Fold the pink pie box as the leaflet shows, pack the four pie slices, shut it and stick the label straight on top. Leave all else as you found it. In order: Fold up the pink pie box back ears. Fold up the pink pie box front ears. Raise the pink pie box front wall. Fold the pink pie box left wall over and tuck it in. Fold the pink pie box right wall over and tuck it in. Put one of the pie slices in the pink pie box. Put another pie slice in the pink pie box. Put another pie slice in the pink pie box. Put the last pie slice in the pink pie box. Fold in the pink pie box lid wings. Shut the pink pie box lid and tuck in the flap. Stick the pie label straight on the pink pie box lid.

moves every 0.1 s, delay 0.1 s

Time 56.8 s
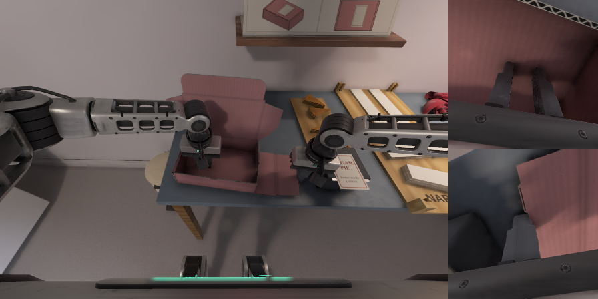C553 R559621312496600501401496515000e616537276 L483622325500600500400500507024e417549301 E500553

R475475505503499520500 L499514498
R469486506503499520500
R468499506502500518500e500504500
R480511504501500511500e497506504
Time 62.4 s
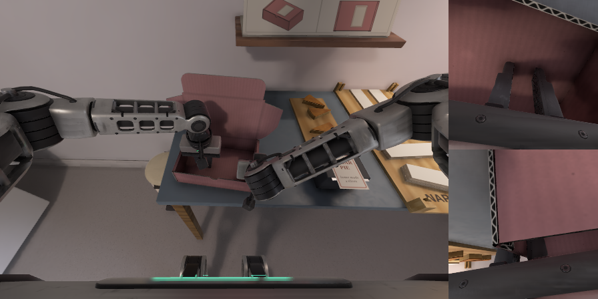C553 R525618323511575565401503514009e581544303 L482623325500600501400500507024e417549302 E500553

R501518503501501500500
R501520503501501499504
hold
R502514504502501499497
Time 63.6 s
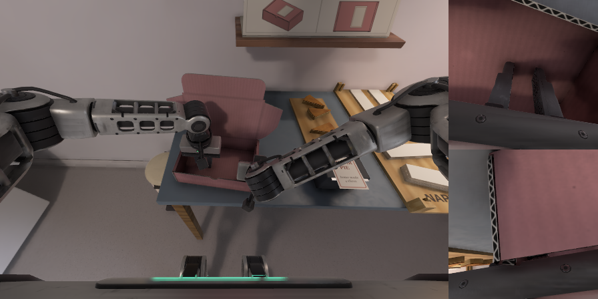C553 R525620323511576564401501515010e581544303 L483623325500600501400500507024e417549302 E500553

R500501502501500500500
hold
hold
R500500503504500500540 L499501500500500500517
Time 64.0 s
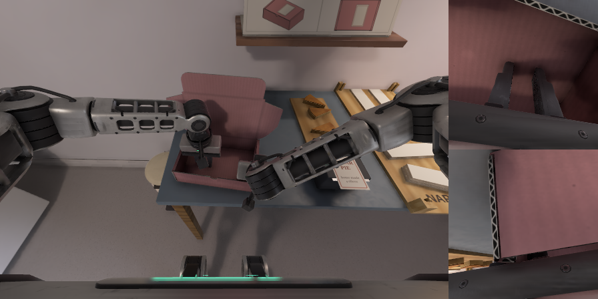C553 R525620322510577563401501515010e582544302 L483622325500600501400500507024e417549301 E500553

R500498505505500500540 L500497500
R501496504499500500535 L500485500500501500500
R501491500491500501500 L500472501501503499500
R500476498486500502500e513473499 L501466501504508496500
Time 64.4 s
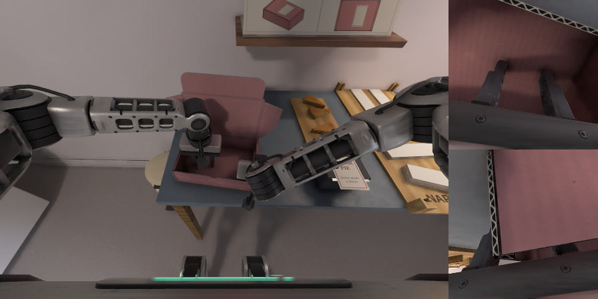C553 R525619323510576564401500515053e582544302 L483620325500600501400500508041e417548301 E500553

R500462497484501503500e517465497 L501467501506513494500
R506460497484503504500e521467492 L498471502507516493500
R515467497486506504500e525474487 L495476503507517493500e488493494
R528480498490511504500e530485482 L488481505507517492500e474491486
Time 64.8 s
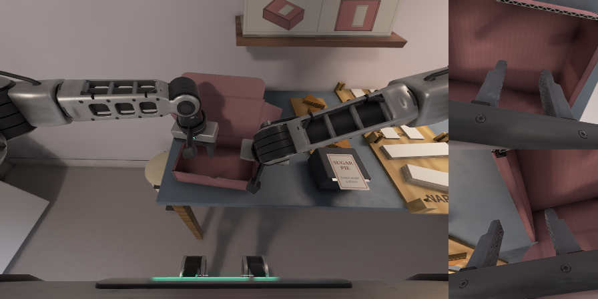C553 R526605322508589545402500517054e590531300 L483606325509599508403506525041e410541299 E500553

R538491500494516505500e535494476 L480487506506517492500
R542496501496518505500 L476490507507517492500
R543498501496518504500 L475493506507516493500
R542498503496518504500 L473492507507516493500
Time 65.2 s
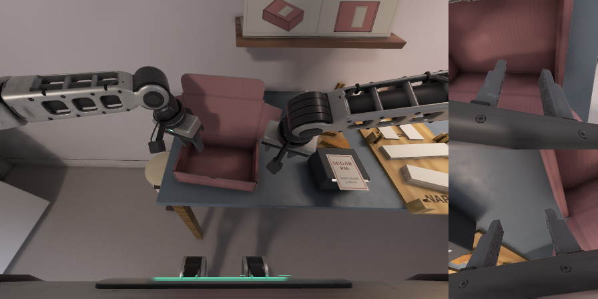C553 R541599322509594533407495538054e604527290 L475599328523596514414513550041e397538292 E500553

R541498506496518504500 L473492507507517493500
R538500510496518504500 L473492506507517493500
R536502513496518504500 L473492506507517493500
R533503517495518504500 L474492507507517493500
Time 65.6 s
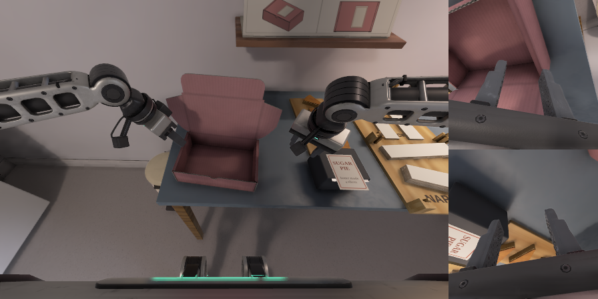C553 R558598325510596525421493561054e615528279 L464596331537592517431515570041e385538280 E500553

R531504522495518504500e502497496 L475492507507517493500
R528506527496518504500 L476493509507517493500
R526506530496518504500 L479492513507517493500
R524507532496517504500 L485492518507517493500
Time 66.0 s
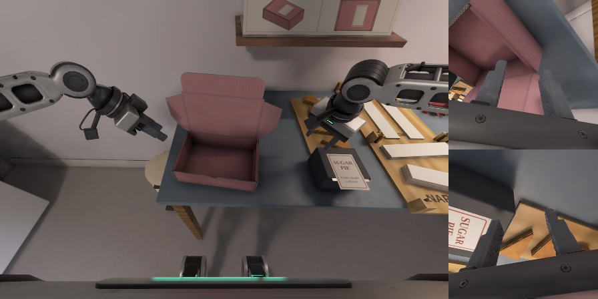C553 R572599334509598515441493581054e616527276 L453591334550585515452513587041e379537270 E500553

R524508533496517504500 L489494521507517493500
R524509533497518504500 L492494525507517493500
R524508533497518504500 L494494527507517493500
R524509533496518504500 L495494528507517493500e518505524
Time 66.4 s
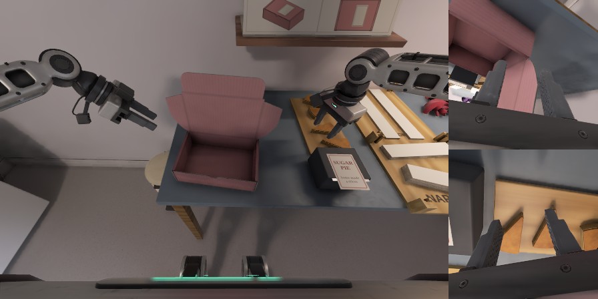C553 R582603348506600507465496594054e612529282 L447588343562578509476508597041e381540273 E500553

R523512531496517503500 L495495526507516493500
R516521522498512502500 L497497516505510496500
R508526511499506501500
R504518504
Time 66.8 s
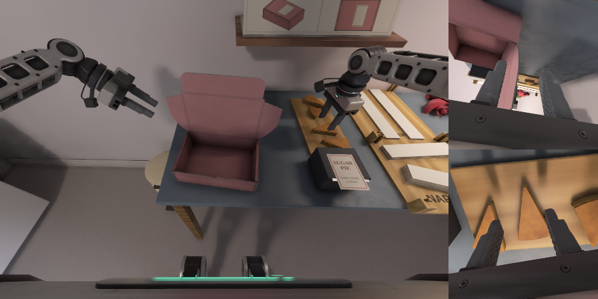C553 R591609360501600500488500599054e602535291 L445586353571571501498501600041e388542282 E500553

L499500500
R501501500
hold
hold
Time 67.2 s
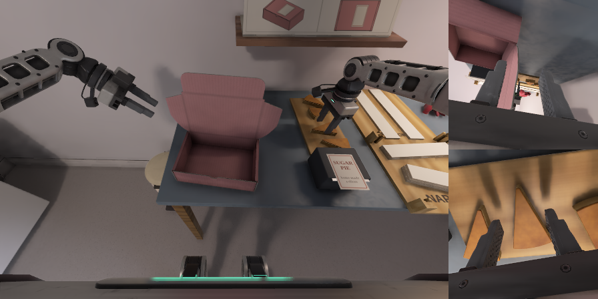C553 R592613361501600500490500599054e600538293 L445586353570571501498500600041e388542282 E500553

R500500500
R500499499
L500499499
R500499499
hold
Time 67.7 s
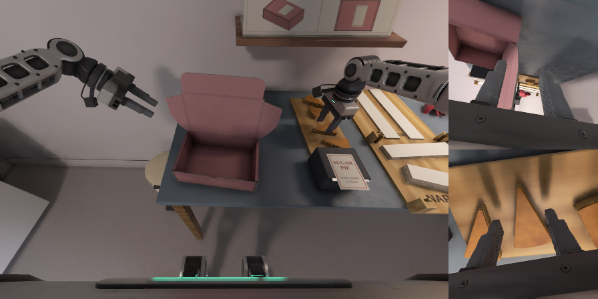C553 R592613361501600500490500599054e601537292 L445586353570571501498500600041e388542282 E500553

hold
hold
R503506503500499500497
R506512505500498500496
R504515504500498501500
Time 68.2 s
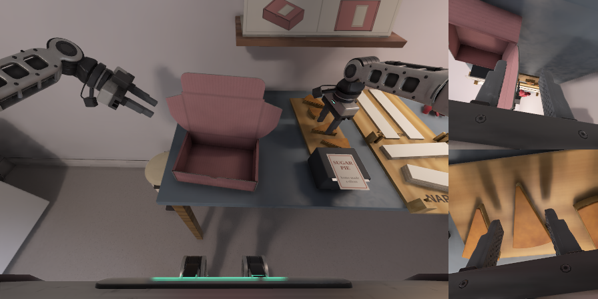C553 R593615361501600500489500599050e600538293 L445585353570571501498500600041e388542282 E500553

R501515502501499501497
R500510500
R500504500500500499497
hold
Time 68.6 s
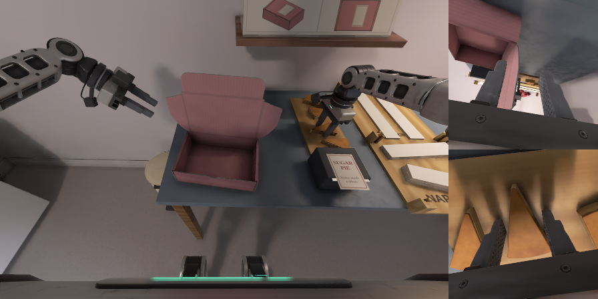C553 R594620362500600500487500599044e598541294 L445586353570571501498500600041e388542282 E500553

R500500500500500500497
hold
R500500500500500500497
hold
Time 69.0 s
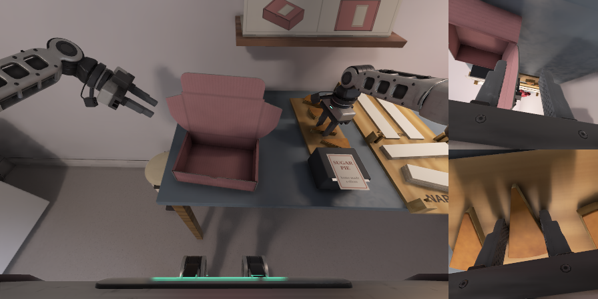C553 R594620362501600500487500599039e598541294 L445586353570571501498500600041e388542282 E500553

hold
hold
R500486500e504489499
R498474499500499500500
R498478499
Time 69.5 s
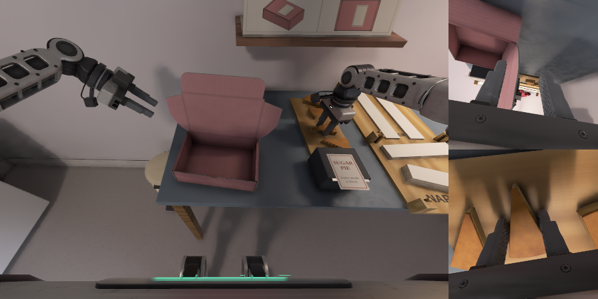C553 R593618362501600500487500599038e598540293 L445586353570571501498500600041e388542282 E500553

hold
R500500500
hold
hold
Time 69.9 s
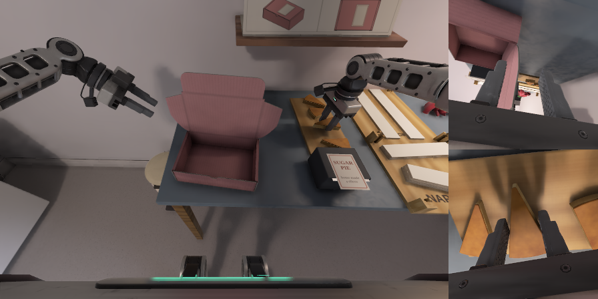C553 R593612362501600500486500599038e600537293 L445585353570571501498500600041e388542282 E500553

R491484493500495500500
R481471484500490501500
R477473470500487501500
R477486458499486500500
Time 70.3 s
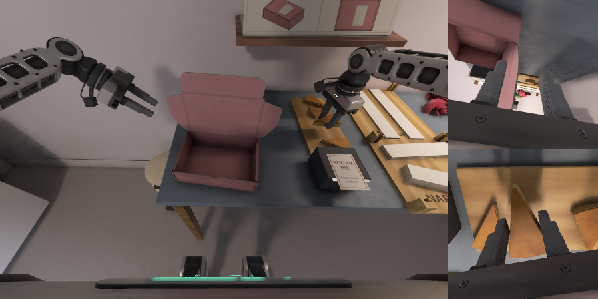C553 R588604357500600501477499597038e604533290 L445585353570571501498500600041e388542282 E500553

R477492453499486500500
R477493452500486500500e521492475
R477493452500487500500e518493477
R476494451499487500500e515496479
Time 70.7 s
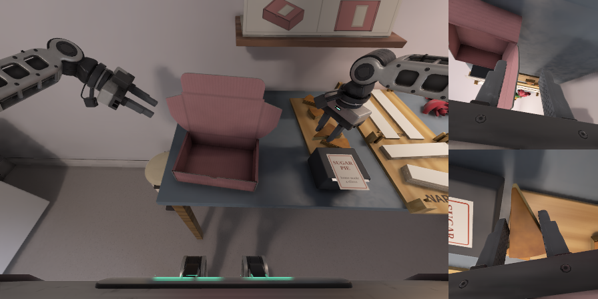C553 R578601337500600501457500590038e614530279 L445586353570571501498500600041e388542282 E500553

R476495452499486500500e512497481 Le500500501
R474494454499486500500
R467495460499485501500
R459496468499484501500
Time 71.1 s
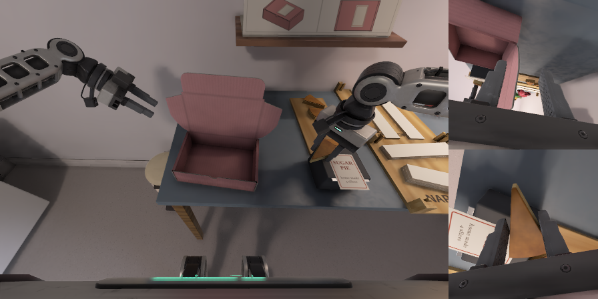C553 R567598317500600500439500579038e620528271 L445586353570571501498500600041e388542282 E500553

R452499482499483500500
R449501495500484500500e471499539
R448503505500485500500e464497543
R448503511500486500500
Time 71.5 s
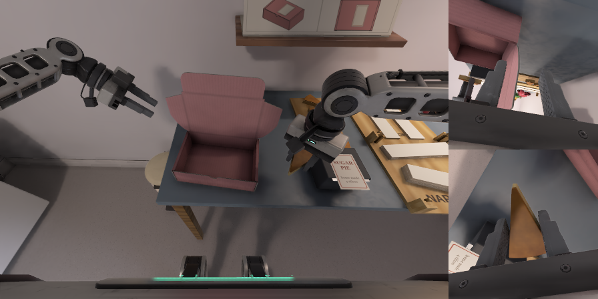C553 R546598311500600500422500562038e613527281 L445585353570571501498500600041e388541282 E500553

R448503514500487501500
R448503514500487501500
R449503514500486500500
R449503514500486500500e451502525
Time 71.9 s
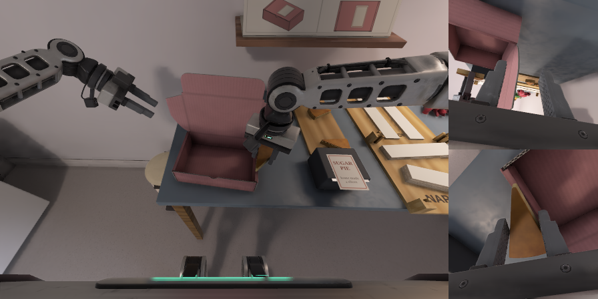C553 R523600317500600500411500545038e594529297 L445586353570571501498500600041e388542282 E500553

R449503514500487500500e451501520
R449503514500487500500
R449504515500487501500
R453508516500488501500
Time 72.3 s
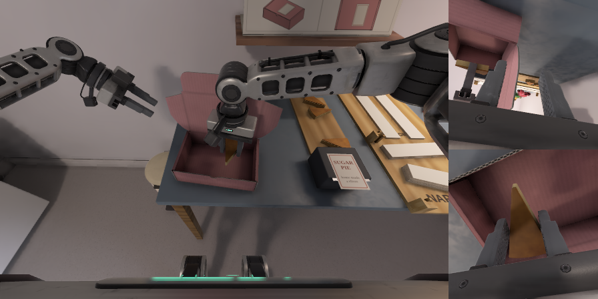C553 R501601323501600499403501526038e572530307 L445585353570571501498500600041e388541282 E500553

R469519519501491500500
R486530520501495500500
R498534518
R502532514e493515498
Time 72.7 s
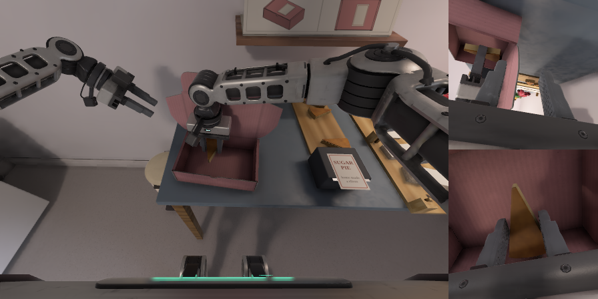C553 R489610330500600499401500515038e556536308 L445585353570571501498500600041e388541282 E500553

R502527507
R501522502
R501513500
hold
